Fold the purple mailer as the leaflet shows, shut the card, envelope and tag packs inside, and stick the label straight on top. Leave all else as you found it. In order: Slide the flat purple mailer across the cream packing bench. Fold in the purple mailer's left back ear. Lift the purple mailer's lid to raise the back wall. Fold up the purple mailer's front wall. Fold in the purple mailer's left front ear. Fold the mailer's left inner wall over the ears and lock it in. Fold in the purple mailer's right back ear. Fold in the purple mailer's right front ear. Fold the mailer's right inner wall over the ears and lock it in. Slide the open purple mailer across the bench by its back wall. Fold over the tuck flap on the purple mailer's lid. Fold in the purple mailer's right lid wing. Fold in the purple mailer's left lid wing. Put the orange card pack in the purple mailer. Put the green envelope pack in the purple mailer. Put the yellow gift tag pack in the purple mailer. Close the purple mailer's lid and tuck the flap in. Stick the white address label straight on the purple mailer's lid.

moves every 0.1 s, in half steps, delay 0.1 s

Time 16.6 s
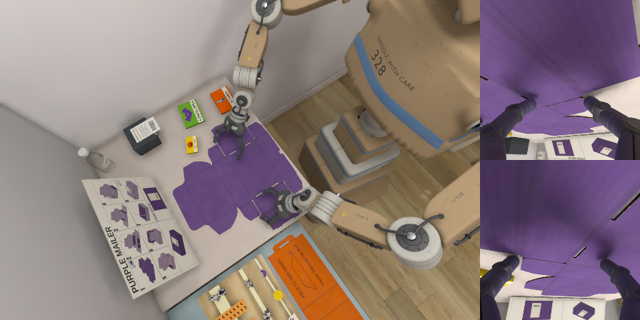C570 R470734345464581453576496435104t500439646i500560647e512644420 L505734287440579508493505400060t500539646i500462646e583645252

R503500501500498500500
hold
R503500501
hold
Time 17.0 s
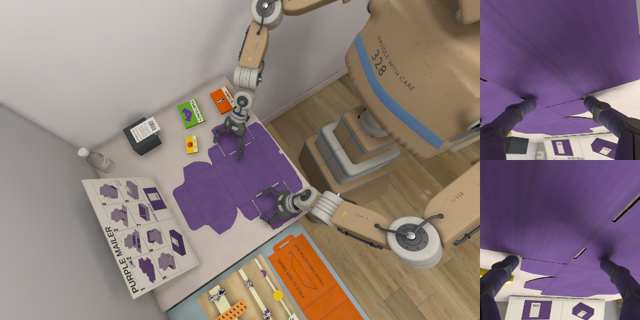C570 R470735345464581454576497435104t500439646i500560647e512644419 L505735287439579508494505400060t500539646i500462646e583645252

R503504501 L503502501
R503506501499500498500 L503506501t500500501
hold
R503506501
Rt500500499
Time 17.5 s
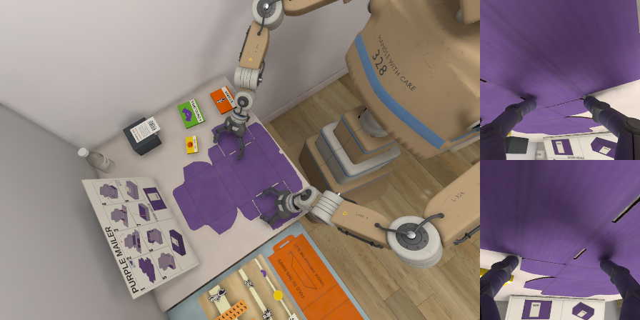C570 R470735344463581454576497435105t500439646i500560647e512644419 L505735287439579507494504400060t500538646i500462646e583646252

Ri500501500
hold
R510506502500500496500t500501501 L509506500503500496500
R519506502502500495500 L519506502502500495500
R530506503504500494500e499494494 L533506504502500490500t500501500
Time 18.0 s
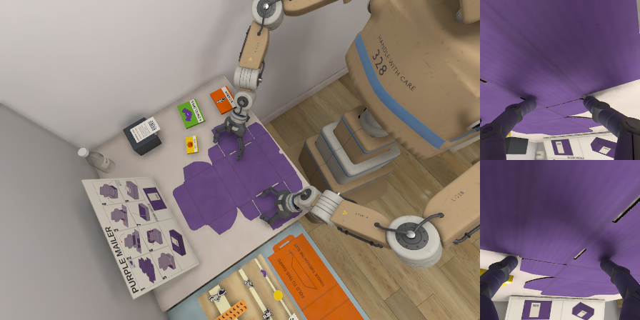C570 R470735344464581454576497435106t500438645i500560647e512644419 L505735287439579507494504400060t500538646i500462646e583645252

R542504505506500493500 L543506506501500488500
R546504503506500490500t500505501 L549506506503498488500
R545504501506500490500 L551506505503498488500
R547504500506500490500t500506502 L551506505502498486500
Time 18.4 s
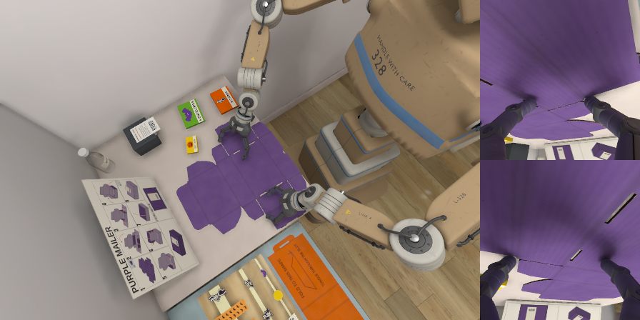C570 R476735345466583457576497435108t500436645i500561647e512642419 L511735288444582506495504400061t500539646i500462646e584644250

R547504502506500490500t500507502 L551506505502496486500
R547504502506500490500t500508502 L551506505503496488500t500499500
R547506502t500506501i500499500 L551506505502498490500
R546506503502500495500t500507501i500493501 L551506505502498490500e507498492
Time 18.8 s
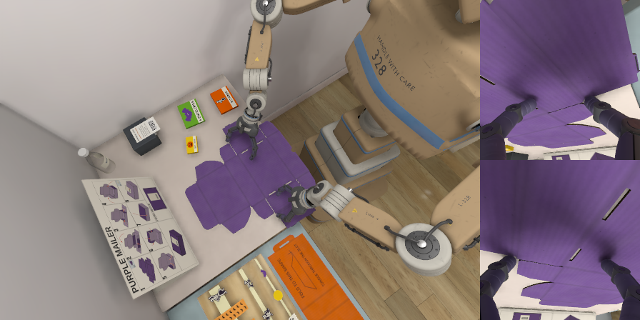C570 R484735345470587461576497435109t500436646i500561647e511641417 L520735288450586505497504400061t500539646i500462646e586643248

R546506503502500495500t500510502i500487502 L552506507e508496489
R546506503t500511502i500487502 L552506507
R546506505t500508501i500491501 L551506505t500499501
R545506506t500506501i500496501 L551506505503498496500
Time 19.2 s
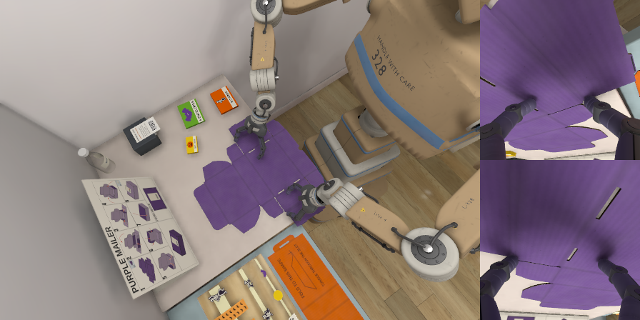C570 R492734345471588462576497435101t500438646i500556647e511641418 L530735290452588505498504400061t500539646i500462646e588642245

R545508506t500504500i500499500 L551506505
R544508504e502504495 L552506507
R539508504t500502500i500500499 L549506506
R526506503501500497500i500501500 L533506504
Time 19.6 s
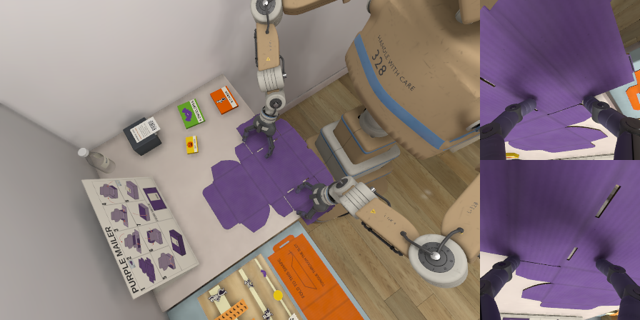C570 R500735345471588462576497435098t500440646i500555647e511641418 L539734290452588504498504400060t500538646i500462646e591642243

R514506502t500501500
Ri500502500 Lt500501500
hold
R505504502i500503500 L507504501
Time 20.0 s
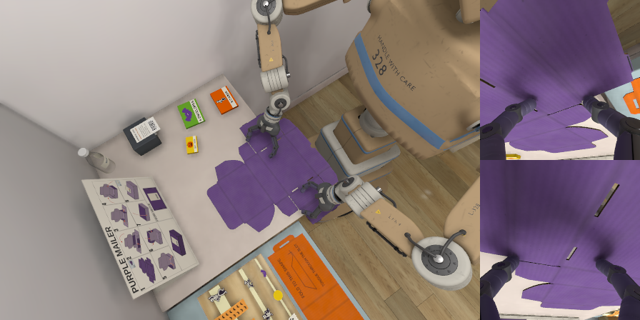C570 R503735345472588462576497436098t500440646i500554647e512641417 L542734291453588504498504400060t500538646i500462646e592643242

R508490503499496498500 L504496494508496498500t500501500
R513476500499490498500t500501501 L499486487513492499500
R518472496500482500500 L491480486520488500500
R524480495499472503500t500502500 L489478490527484501500
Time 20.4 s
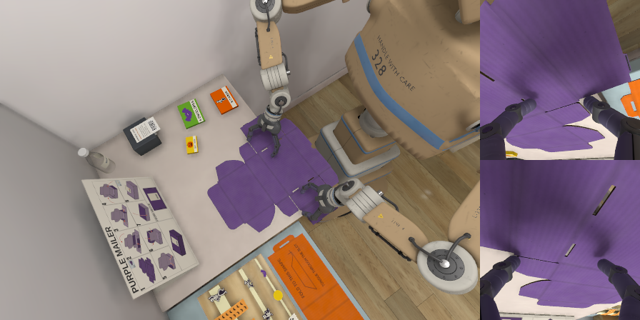C570 R505732345474588460580496440099t500441646i500557647e511640418 L541733289453588508502510400060t500538646i500462646e594642240

R528490494499464503500t500506500i500494500 L488480493532482503500
R531494494498462501500t500505500i500497500 L488482493533480504500
R531496494498462501500t500509501i500487501 L488484493535480504500
R530496493497460504500t500502500i500498500e498490501 L489484494534480502500
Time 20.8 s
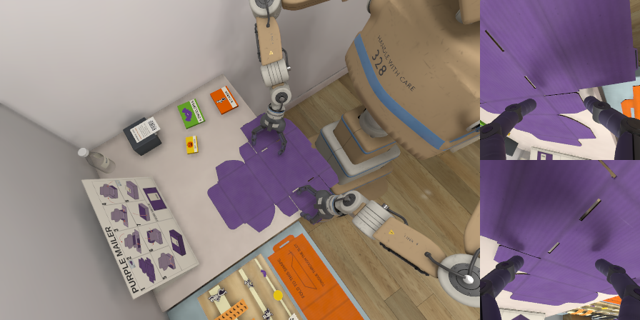C570 R511730343484587454592497462091t500446646i500553647e510638421 L539730288450584520515532406061t500539646i500462646e603642235

R530496493497460504500 L488486493534480502500e529502486
R530496493499462503500t500500499i500495499 L489488492535480504500
R531498494498462501500t500511500i500480498 L490492489535480504500
R528500494498464501500t500502500i500497500 L494494487535480504500
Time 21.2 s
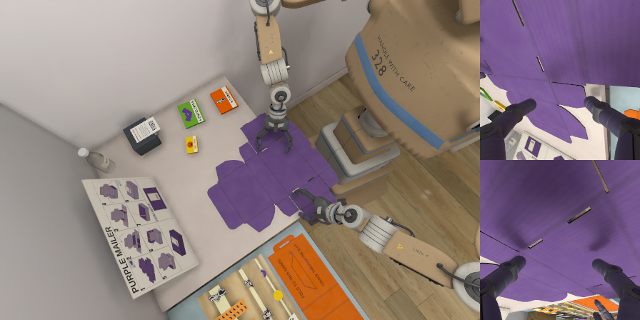C570 R517730341495587450599499489082t500449646i500547647e510636421 L536727286445577533527554420061t500539646i500462646e610643232

R520506495499474503500i500505500 L494498487532480503500
R514514498499484503500 L494498487532480503500
R509520500498492501500t500499500 L496500486532480503500
R505522502497496504500 L495498489535480504500
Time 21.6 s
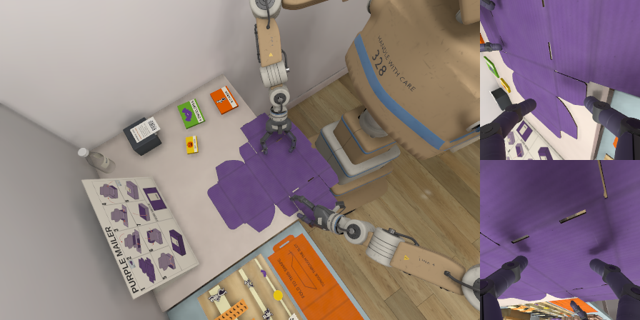C570 R521732340503586450600500506080t500450646i500547647e510637419 L534727283438567542537571440061t500539646i500462646e616647230

R504512503494500507500 L496498491528484502500
R503506505494500510500 L497498493523486502500
R504506505491500513500 L498498496514492502500
R503504505491502518500 L500498500507496501500
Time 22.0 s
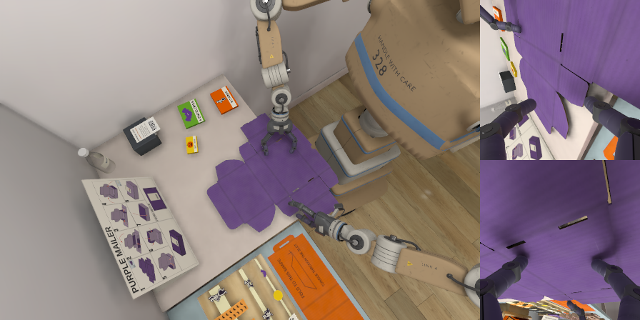C570 R521734340500584446600505507081t500451646i500548646e511640421 L533727281432557546541582460061t500539646i500462646e621651230

R504504505491502518500i500501501e506528522
R503504505492502517500t500500499
R503504505494502511500 L497498508
L492498515
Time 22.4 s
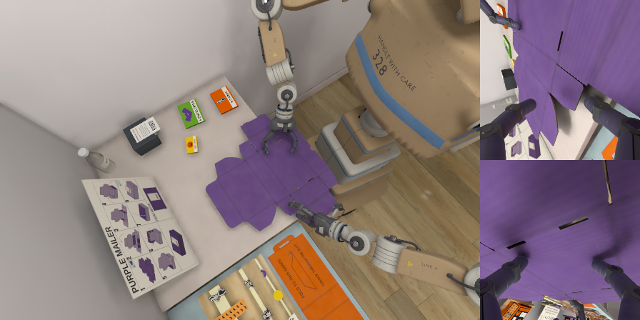C570 R522733340491580440599516506081t500451646i500549646e512644425 L532727281432556547541583462061t500539646i500462646e621651231

L483496526
Ri500501501 L478492533
L478482533
Rt500500501 L480470527e475488503
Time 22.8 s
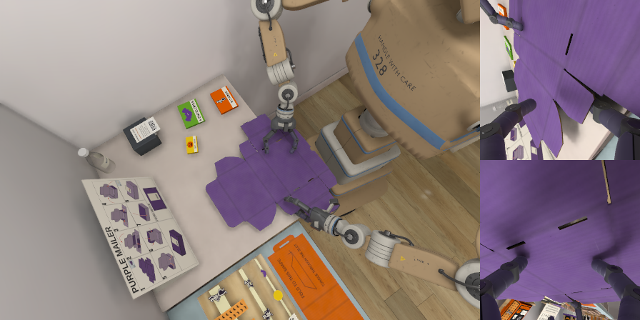C570 R522733340490579440598517506081t500450645i500548646e512644426 L529726286432556547541582462061t500539646i500462646e618653232

L485456525t500499500
Rt500501501 L489448527
Ri500502501 L487452533t500498500
R499506503501500502500 L480462542
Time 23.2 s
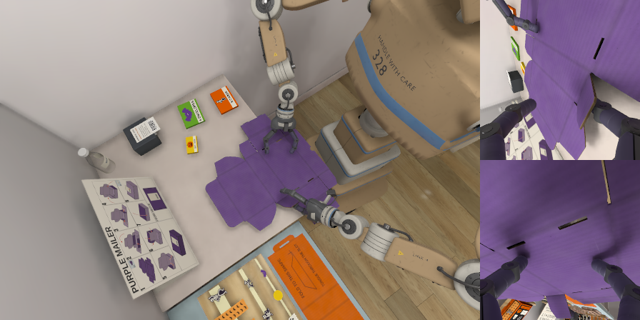C570 R522733341490579440598517506081t500451646i500548646e512644426 L525717291431556546541582461063t500541646i500462646e614650232

L474480548t500496499
Ri500502501 L470496549
L468516546
L470526539t500498500
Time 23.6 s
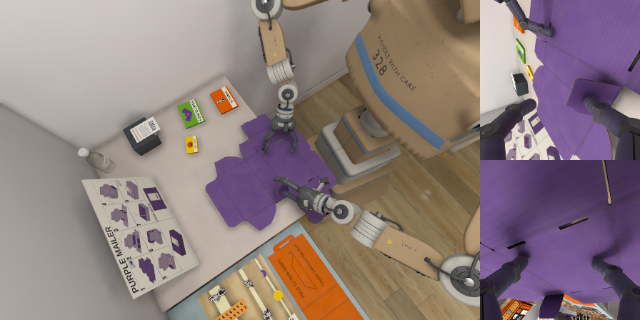C570 R522733341490579440598517506081t500451646i500549647e512644426 L520715301432556547541582461060t500538646i500462646e608650235

L482518524
L495508509
hold
L502498499
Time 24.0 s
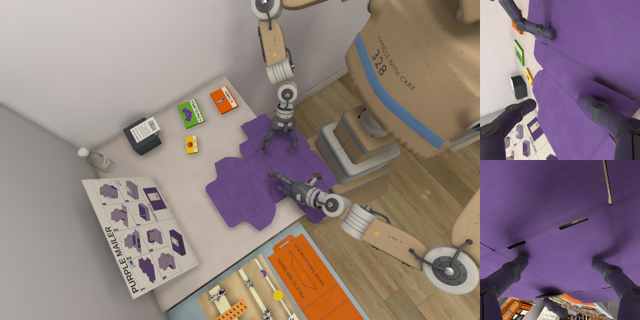C570 R522733341491579439599516506081t500451646i500549647e512644426 L516718305432556547541582462058t500536646i500462646e603654239

Lt500502501
Rt500500499
Lt500503501
hold
Rt500499500 L500498500
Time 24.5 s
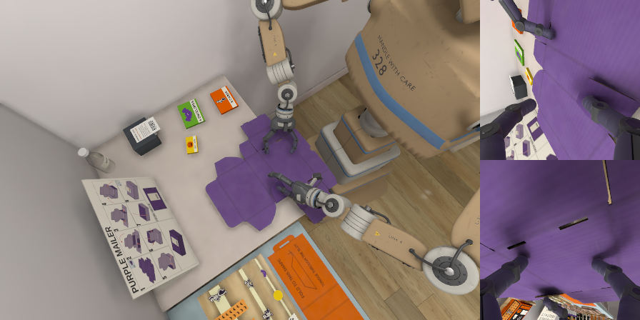C570 R522733341491579439599516506081t500451646i500549647e512644426 L516718305432556547541582462059t500537646i500462646e603654239

Lt500502500
hold
hold
L519488474t500502499e516482482
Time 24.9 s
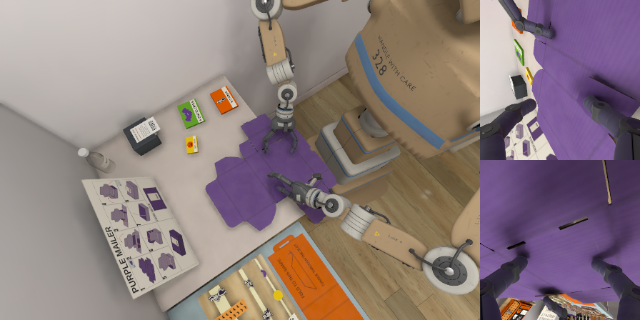C570 R522733341491579439599516506081t500450646i500548647e512644426 L516718305432556547541582462060t500538646i500462646e603654239

L535480448
Ri500502500 L539490437
Rt500500501 L531510439
L516532448t500499500
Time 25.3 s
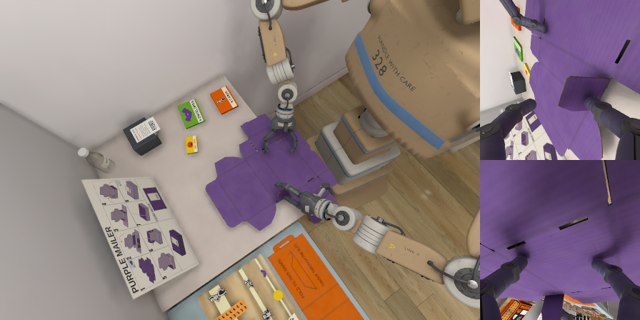C570 R522733341490579440598516506082t500450646i500548647e512644426 L522717294432556546542582461062t500540646i500462646e610650234

L496542458
L470536474
L448522484
R499506503503500501500i500503501 L436510495
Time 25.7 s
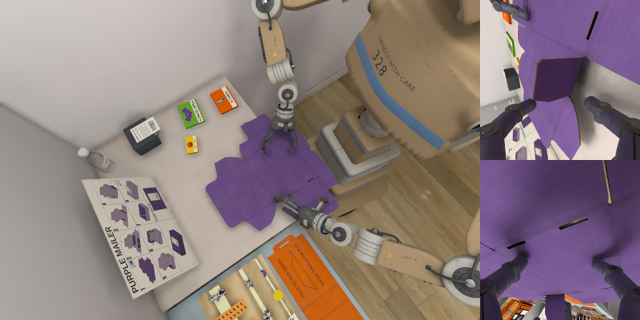C570 R522733340490579440598516506082t500450647i500549646e512644426 L519725286432556547541583462061t500539646i500462646e611653234

R499506503504500498500 L435502498
R498508501508500494500 L446500499e452500529
R498508501510500489500 L464500499
R498510501513500485500t500501499 L479500499t500498500
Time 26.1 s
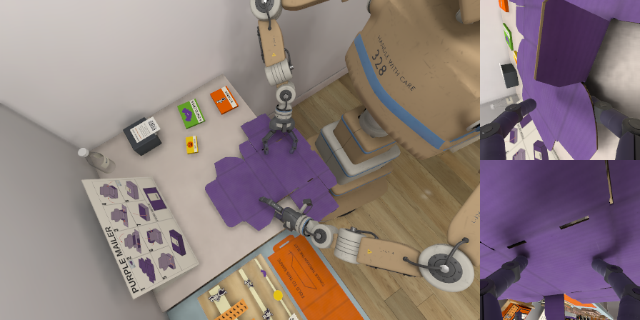C570 R521733340494581442599512506082t500450646i500549647e511643425 L507726285432556547541583462062t500540646i500462646e601654240

R499512503513500485500 L494500501498500501500
R502514504512500488500i500503500 L498498501497504504500t500497501
R502514504509498491500 L502494504495506504500
R504514505506498495500 L507486506491514509500
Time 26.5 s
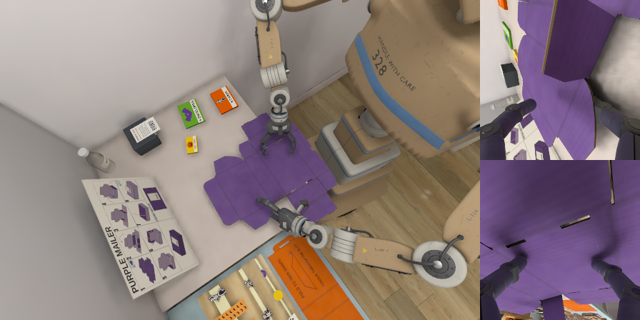C570 R521734340502585448600502506082t500450645i500548647e511641421 L505727285432556548540583460062t500540646i500462646e599655242

Rt500502501 L511476510487522515500t500496500
Rt500502501i500503500 L515472513484526518500
L518470514483528521500
Rt500503501 L518470516484530523500t500495499
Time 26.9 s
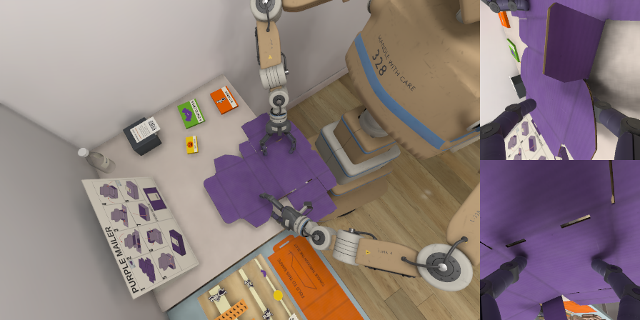C570 R521734340503586448600501506082t500450645i500548647e511641420 L507723287433553553524582448062t500540647i500462646e600653240

L522474514484530523500
L524474518484528523500
Rt500503501 L526474519484528523500t500494499
L526476519485528525500
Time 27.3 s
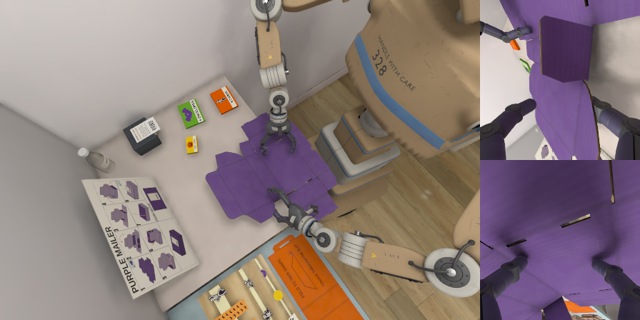C570 R521734340502586448600501507082t500450646i500549646e511640420 L512718290436549560498577436062t500540646i500462646e602650238

R505514506503500496500t500503501i500503501 L526478519485530525500
L527482520485530525500
L527484520484528523500t500493499
L530486521482528524500t500493500
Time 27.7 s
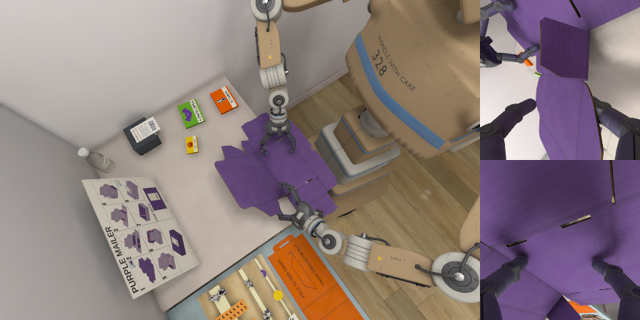C570 R521734340503586449600501506082t500451646i500549647e511640420 L517715293441545567472567431062t500540646i500462646e604647236

L530488521482528524500e492480497
L530490521482528524500e495484498
L532492520482528524500e495486498
L534494520482526524500e503492496
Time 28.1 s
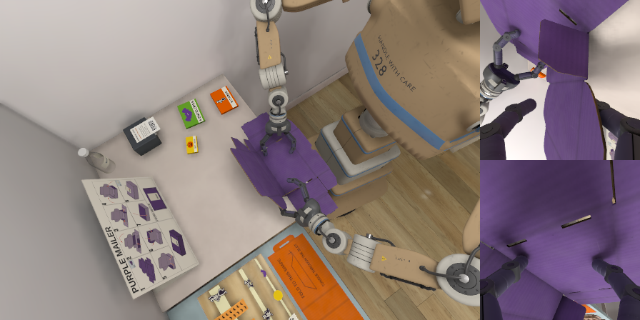C570 R521734340503586449600500507082t500451646i500549647e511640420 L523712296447544572448550431060t500538646i500462646e604644235

L534496521483524526500e503492496
L537498522482522528500
L539500522481520529500
Ri500502500 L542504522481518529500t500496499e521508492
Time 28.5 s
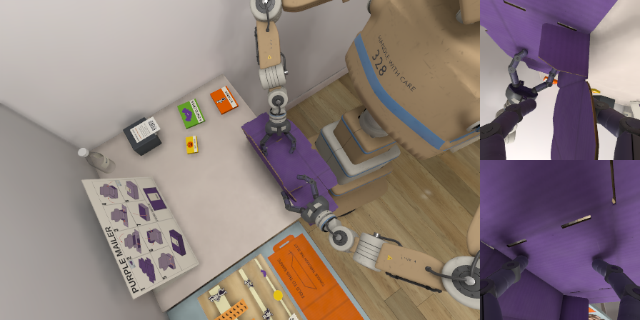C570 R521734340504586449600500507082t500451646i500549647e511640420 L530712300450544575429529436059t500537646i500462646e605641233

L542504524481516526500
Rt500502500 L530502517488512517500t500497499
Ri500500501 L513500509t500498500
Rt500501500
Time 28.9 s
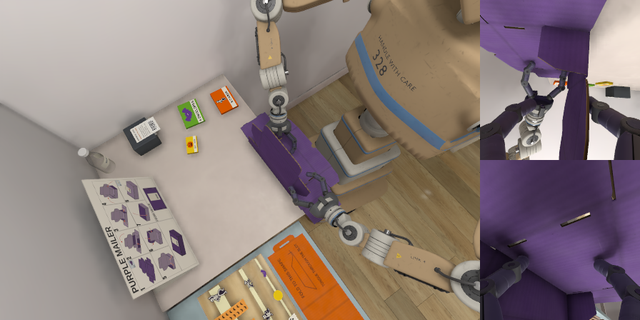C570 R521734339504586449600500507083t500452646i500551646e511641420 L537713303450544575420510441059t500537646i500462646e609642232

R502512508i500498501
Ri500497501 L500500500t500498500
R503512505t500504500i500491501 L493506477499500498500
R503512501502500499500t500507500i500486500 L487512453496500497500t500499500
